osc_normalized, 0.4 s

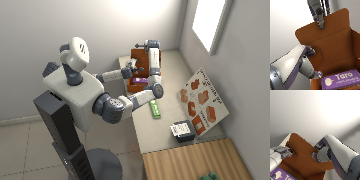R 723 35 1078, 16 20 -97, 73 64 25, 0, tips 15 38 124, 21 51 126, 4 49 124, -12 48 122, -27 48 108. L 640 63 959, 54 4 -84, -67 -58 -46, 70, tips 15 -4 124, 21 -89 125, 4 -88 125, -12 -90 121, -28 -91 108. Base. Camera -382 -703 2113, 53 41 -74, 61 -79 0

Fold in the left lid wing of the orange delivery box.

[0.000, 0.000, 0.000, 0.000, 0.000, 0.000, 1.00, 0.000, 0.000, 0.000, 0.000, 0.000, 0.000, 0.000, 0.000, 0.000, 0.000, 0.000, 0.000, 0.000, 0.000, 0.000, -0.104, 0.009, 0.004, 0.004, 0.040, -0.067, -1.00, -0.001, 0.086, -0.006, 0.000, -0.072, 0.000, 0.006, -0.115, -0.012, 0.000, -0.075, 0.000, 0.004, -0.048, -0.026, 0.000, 0.000, 0.000]
